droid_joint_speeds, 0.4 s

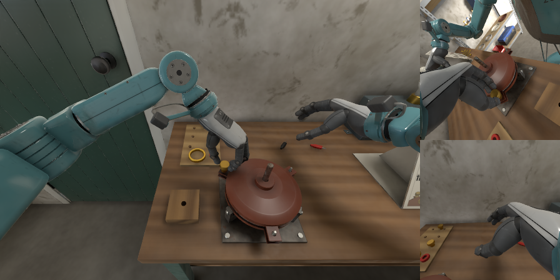R joints 45 59 -10 130 54 -69 79, 566 -243 155, 31 62 -71, 93 -35 11, 70, tips 15 6 124, 24 90 125, 7 91 125. L joints 97 16 -67 91 103 -80 -36, 480 -38 109, -1 0 -100, 34 94 -1, 21, tips 15 -27 125, 24 -63 126, 6 -63 126. Torso joints 139. Base. Head 0 43. Camera 231 0 414, 73 0 -68, 0 -100 0

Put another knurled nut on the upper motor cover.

[0.35, -0.22, -0.41, -0.23, 0.13, 0.07, -0.69, 0.62, 0.000, 0.033, 0.000, -0.001, -0.039, 0.000, 0.000, -0.038, 0.000, 0.01, 0.25, 0.18, 0.18, 0.06, 0.08, 0.35, 0.63, 0.000, 0.015, 0.000, 0.001, -0.019, 0.000, 0.000, -0.020, 0.000, 0.000, 0.000, 0.000, 0.000, 0.00, 0.00]
